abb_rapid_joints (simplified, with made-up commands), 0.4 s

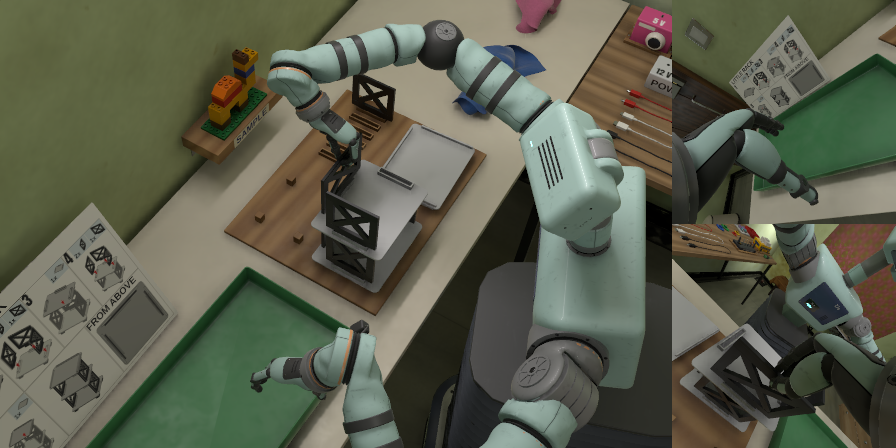R joints 108 55 -84 69 -98 146 6, 498 -187 260, -4 2 -100, -94 34 5, 2, tips 12 31 104, 17 45 105, 3 45 105. L joints 52 75 -13 125 106 -115 89, 483 286 244, 0 0 -100, -100 0 0, 81, tips 13 10 103, 18 -89 104, 3 -90 105. Torso joints 190. Base. Camera 308 810 1478, 11 -57 -82, -98 -21 1
T_ROB_R: MoveAbsJ [107.8,54.8,-84.0,69.1,-97.5,145.6,5.7], v10, fine, tool0;
T_ROB_R: g_MoveTo 1.8;
T_ROB_R: Set_thumb [12.3,30.8,104.1];
T_ROB_R: Set_index [17.3,44.9,104.7];
T_ROB_R: Set_middle [3.4,45.5,104.5];
T_ROB_L: MoveAbsJ [52.1,75.4,-13.1,125.5,105.9,-115.0,89.2], v10, fine, tool0;
T_ROB_L: g_MoveTo 80.6;
T_ROB_L: Set_thumb [12.7,10.3,103.3];
T_ROB_L: Set_index [17.8,-89.0,104.3];
T_ROB_L: Set_middle [3.5,-89.5,105.2];
Set_torso [190.3];
Set_base [0.0,0.0,0.0];

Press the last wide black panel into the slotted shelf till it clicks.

T_ROB_R: MoveAbsJ [107.8,55.0,-84.0,69.3,-97.5,145.6,5.7], v10, fine, tool0;
T_ROB_R: g_MoveTo 2.6;
T_ROB_R: Set_thumb [12.0,29.9,104.1];
T_ROB_R: Set_index [17.4,46.3,104.9];
T_ROB_R: Set_middle [3.1,46.9,105.0];
T_ROB_L: MoveAbsJ [52.2,75.6,-13.0,125.6,106.0,-115.0,89.3], v10, fine, tool0;
Set_base [-0.1,0.2,0.0];
